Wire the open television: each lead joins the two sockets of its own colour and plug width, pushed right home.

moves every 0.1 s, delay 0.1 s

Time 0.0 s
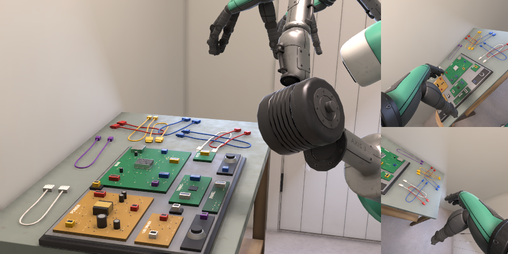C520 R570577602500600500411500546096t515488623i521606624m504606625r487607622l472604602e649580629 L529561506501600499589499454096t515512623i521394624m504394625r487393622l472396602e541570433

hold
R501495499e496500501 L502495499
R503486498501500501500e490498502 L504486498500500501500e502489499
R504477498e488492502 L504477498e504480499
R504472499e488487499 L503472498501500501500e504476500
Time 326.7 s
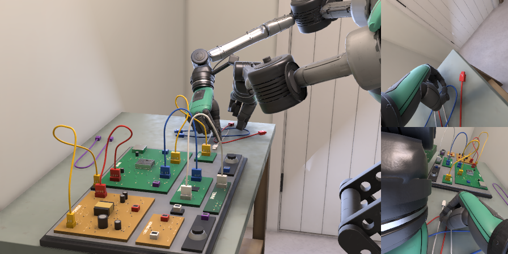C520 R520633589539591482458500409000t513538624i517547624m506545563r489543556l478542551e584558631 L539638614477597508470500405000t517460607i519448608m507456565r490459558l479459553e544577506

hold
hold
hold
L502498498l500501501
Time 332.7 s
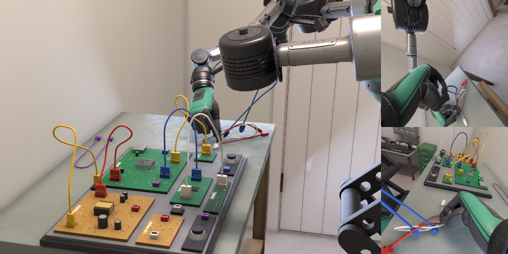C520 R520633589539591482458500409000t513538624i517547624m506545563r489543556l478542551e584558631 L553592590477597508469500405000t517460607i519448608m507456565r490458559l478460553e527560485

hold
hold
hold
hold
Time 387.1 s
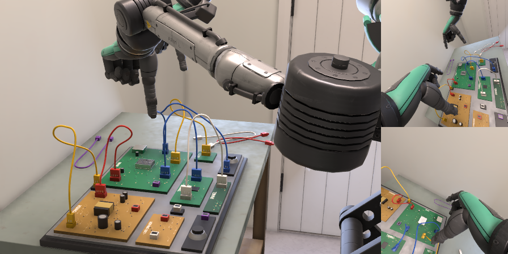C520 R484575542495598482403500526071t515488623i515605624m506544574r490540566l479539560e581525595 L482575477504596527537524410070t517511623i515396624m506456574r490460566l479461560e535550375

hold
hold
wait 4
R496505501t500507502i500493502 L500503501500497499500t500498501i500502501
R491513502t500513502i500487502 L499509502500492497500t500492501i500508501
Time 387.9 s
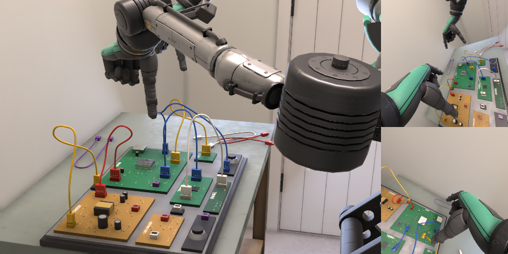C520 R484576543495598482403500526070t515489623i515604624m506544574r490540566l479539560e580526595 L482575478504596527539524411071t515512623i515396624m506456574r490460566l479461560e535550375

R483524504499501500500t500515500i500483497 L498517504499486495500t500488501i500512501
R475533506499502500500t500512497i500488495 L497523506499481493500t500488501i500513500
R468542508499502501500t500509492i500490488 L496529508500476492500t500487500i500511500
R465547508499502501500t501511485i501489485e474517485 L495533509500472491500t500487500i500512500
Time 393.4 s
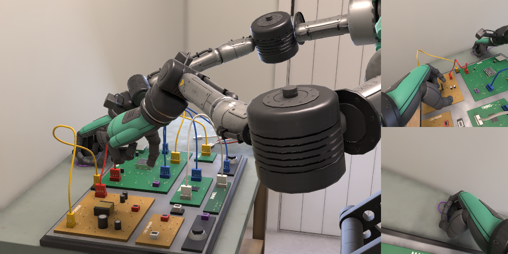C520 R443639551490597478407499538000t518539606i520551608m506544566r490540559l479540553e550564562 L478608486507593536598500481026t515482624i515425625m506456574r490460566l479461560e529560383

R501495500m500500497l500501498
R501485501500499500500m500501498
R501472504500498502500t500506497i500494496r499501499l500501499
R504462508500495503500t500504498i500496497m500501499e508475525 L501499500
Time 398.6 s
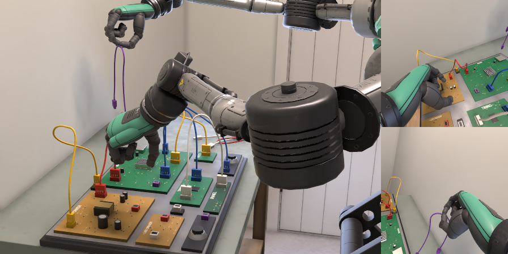C520 R459572573472586457419455461000t518538606i520551608m506544565r490542558l478541553e572553593 L478608486507593536598500481026t515482624i515425625m506456574r490460566l479461560e529558383

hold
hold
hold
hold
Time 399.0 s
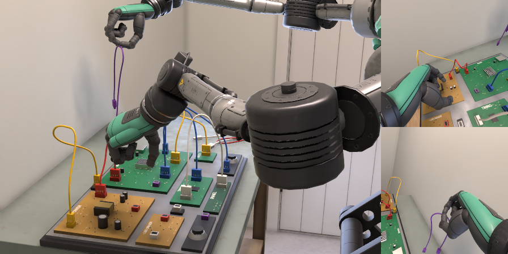C520 R459572573472586457419455461000t518538606i520551608m506544565r490542558l478541553e572553593 L478608486507593536598500481026t515482624i515425625m506456574r490460566l479461560e529558383

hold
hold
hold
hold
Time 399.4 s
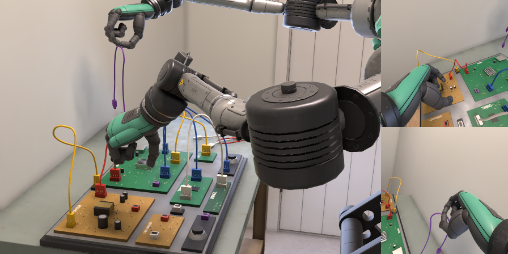C520 R459572573472586457419455461000t518538606i520551608m506544565r490542558l478541553e572553593 L478608486507593536598500481026t515482624i515425625m506456574r490460566l479461560e529558383

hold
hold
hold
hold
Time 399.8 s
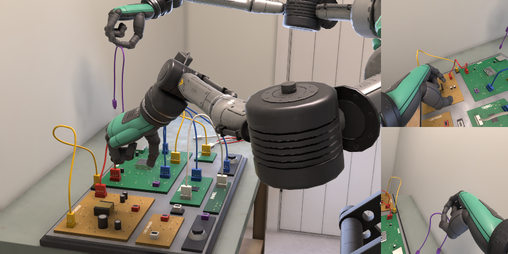C520 R459572573472586457419455461000t518538606i520551608m506544565r490542558l478541553e572553593 L478608486507593536598500481026t515482624i515425625m506456574r490460566l479461560e529558383

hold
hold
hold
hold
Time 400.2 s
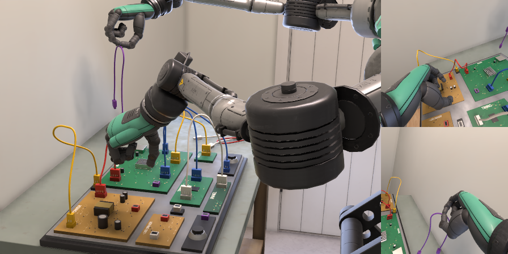C520 R459572573472586457419455461000t518538606i520551608m506544565r490542558l478541553e572553593 L478608486507593536598500481026t515482624i515425625m506456574r490460566l479461560e529558383

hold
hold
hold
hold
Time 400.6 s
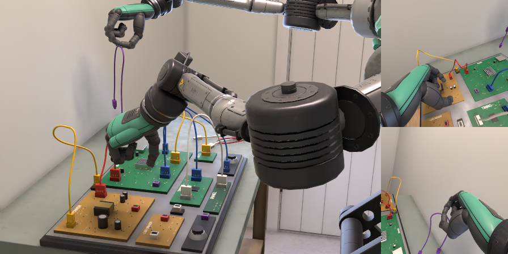C520 R459572573472586457419455461000t518538606i520551608m506544565r490542558l478541553e572553593 L478608486507593536598500481026t515482624i515425625m506456574r490460566l479461560e529558383

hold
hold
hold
R501496497
R502492494499498501500
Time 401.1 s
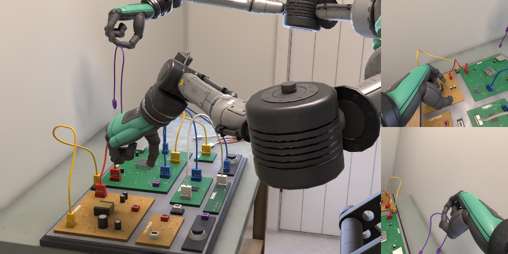C520 R459572573473586457419455462000t518538606i520551608m506544565r490542558l478541553e572553593 L478608486507593536598500481026t515482624i515425625m506456574r490460566l479461560e529558383

R502486491499496501500 L501500500500499500500
R503481488499495501500 L501500499
R504473483499494501500 L501500499501499500500
R505468478499492502500 L500500499501499500500
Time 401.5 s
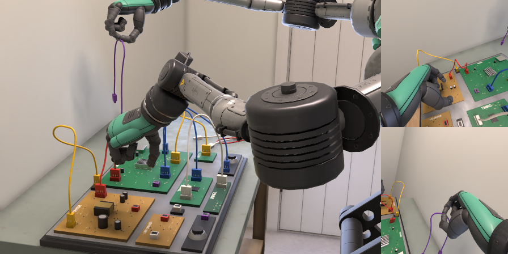C520 R460565568474585454422453458000t518538606i520551608m506544565r490542558l478541553e571551592 L478609486506593537598500482026t515482624i515425625m506456574r490460566l479461560e529559383

R505462474498490502500 L500500499500498500500
R506457471498489502500e489483491 L500500498
R507457466498489501500e489481490 L501500499500498500500
R508460463498488502500e489484489 L501501498500498500500
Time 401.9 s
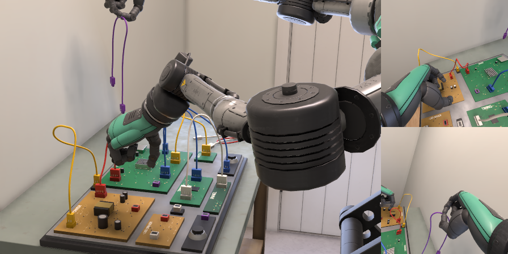C520 R463548557479583449431450448000t518538606i520551608m506544565r490542558l478541553e567544589 L478609485506593537599500485026t515482624i515425625m506456574r490460566l479461560e530559383

R509466459497487502500 L502501499500498500500
R509472456497487502500 L501501499500498500500
R510478453497488502500 L500500499500498500500
R511484450497488501500 L501501498500498500500
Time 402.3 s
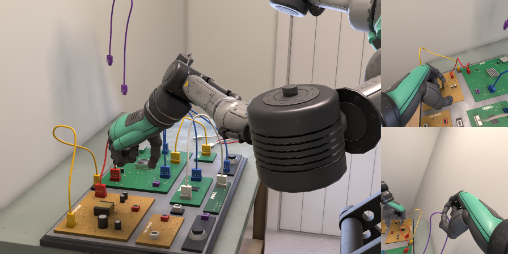C520 R467535538486581443443446438000t518538606i520551608m506544565r490542558l478541553e562541584 L478609485505593537599500488026t515482624i515425625m506456574r490460566l479461560e530559383

R512490447497488501500e489498488 L502500498500498500500
R512496445497487501500 L501500498500498500500
R512503448497487501500 L500501499500498500500
R511511452496488501500 L501502499500498500500
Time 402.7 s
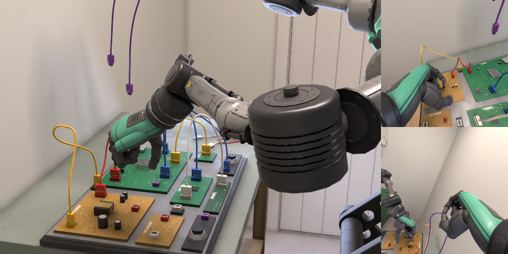C520 R473531515496578438456443431000t518538606i520551608m506544565r490542558l478541553e557542578 L478609484503593537600500491026t515482624i515425625m506456574r490460566l479461560e530559382

R509518459496488501500 L501501499500498500500
R507525466497488501500e490514485 L501500499500498500500
R505531474497488501500 L501500499500498500500
R504535481497489501500 L501500499500498500500
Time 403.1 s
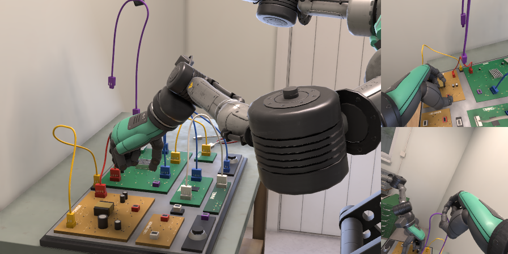C520 R477540499507576435470439427000t518538606i520551608m506544565r490542558l478541553e552548571 L479610483502593538600500494026t515482624i515425625m506456574r490460566l479461560e530560382

R502537488497490500500 L501500499500498500500
R501536494498491500500e493522483 L500500499
R500532498499493500500e495518485 L500500499500499500500
R500526499499495500500e497511489
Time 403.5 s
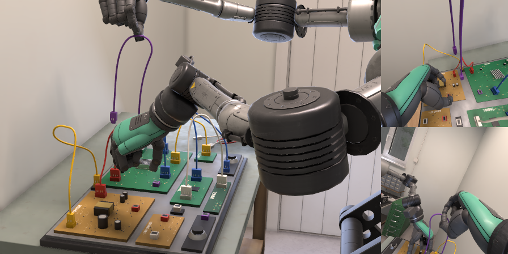C520 R478555494516573433481436425000t518538606i520551608m506544565r490542558l478541553e549557564 L479610483502593538600500496026t515482624i515425625m506456574r490460566l479461560e530560382

R500518500499496501500 L501499500500499501500
R501512500
R501506500500499500500
R500502500 L500500500
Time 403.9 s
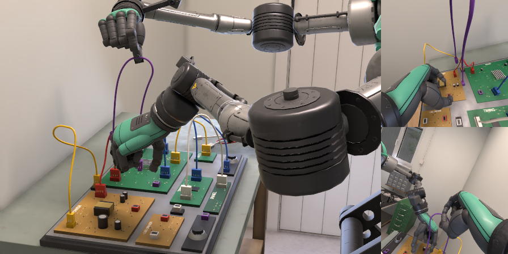C520 R478563494518572433485435426000t518538606i520551608m506544565r490542558l478541553e549559562 L479610483500593538600501497026t515482624i515425625m506456574r490460566l479461560e530560382

hold
R500499500
hold
hold
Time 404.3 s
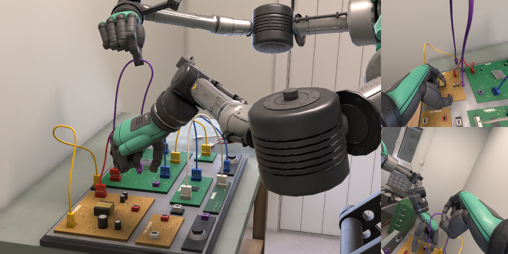C520 R478563494519572433485435425000t518538606i520551608m506544565r490542558l478541553e549559562 L479610483500593538600501497026t515482624i515425625m506456574r490460566l479461560e530560382

hold
R500499500
hold
R501499500
hold
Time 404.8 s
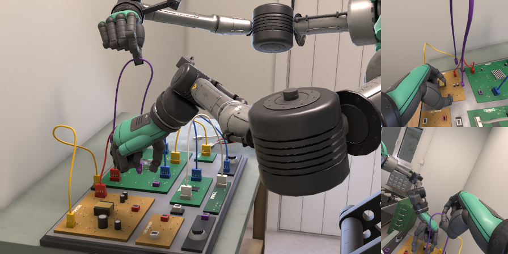C520 R478563494519572433485435425000t518538606i520551608m506544565r490542558l478541553e549559562 L479610483500593538600501497026t515482624i515425625m506456574r490460566l479461560e530560382

hold
L500501502t500499500
Rm500500501 L498506514501501500500t500495500i500505500
Rr500500501 L496511527502502501500
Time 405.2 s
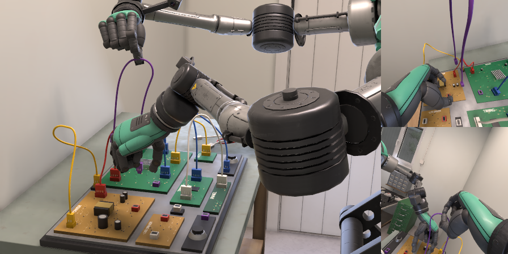C520 R478563494519572433485435425000t518538606i520551608m506544566r490542558l478541553e549559562 L478611485501592538600501497025t515481624i515426625m506456574r490460566l479461560e529561384

L498511530502502501500t500495500
Rl501500501 L501507524502501501500t500496500i500505500
R500499500 L502502513t500496500i500505500
L501500504t500496500
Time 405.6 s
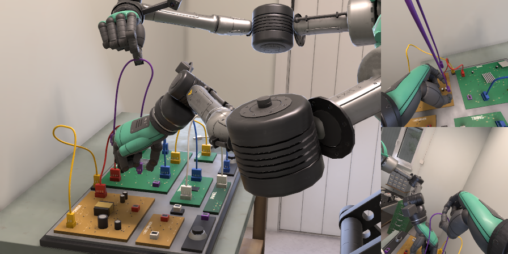C520 R478563494519572433485435425000t518538606i520551608m506544566r490542559l479541554e549559562 L478615495500591540600502495016t515476624i516432625m506457574r490460566l479461560e525565391

Lt500496500i500505500
Lt500496500i500505500
Lt500496500i500505500
L501500500t499496500i500505500
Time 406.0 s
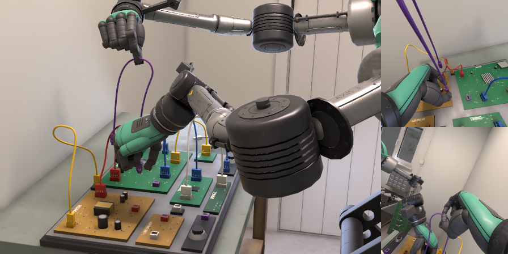C520 R478563494519572433485435425000t518538606i520551608m506544566r490542559l479541554e549559562 L478615495500591541600502495009t516471624i516438626m506456574r490460566l479461560e525565391

Lt499496500i500505500
R501500501 L501500500t499496500i500505500
R503503504 L502503504500502500500t500495500i501506500
R507507508 L505506509499504500500t500497500
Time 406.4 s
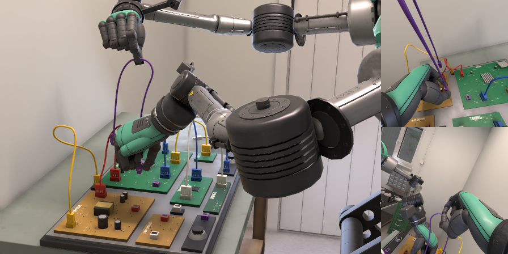C520 R478563495519572433485435425000t518538606i520551608m506544566r490542559l479541554e549559563 L479615496501591541600502494003t515467625i516443626m506456574r490460566l479461560e525565392

R511512515 L510511515498507499500t501496499i501505498
R513516519 L513514520497509499500t501492497i501509496m500500497r500500497l500500498e493502514
R512514517 L511513517497508499500t502488496i502511495l500500497
R509510512 L508508512499505499500m500500497r500500497
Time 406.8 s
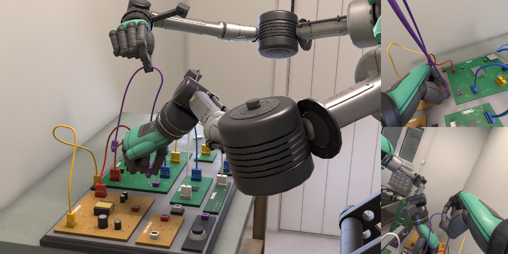C520 R483569502518572433485435425000t518538606i520551608m506544566r490542559l479541554e554565570 L483621503506593537599500483001t515467624i516444625m506456572r490460564l479461558e523566397

R504504505500499500500 L504504505500502500500t501487496i502511496m500500497r500500497l501500497
R501501501 L501501501t501488496m500500497r500500497
L500500500500500500500m500500497r500500497l501499498
Lm500500497r500500497l500500498
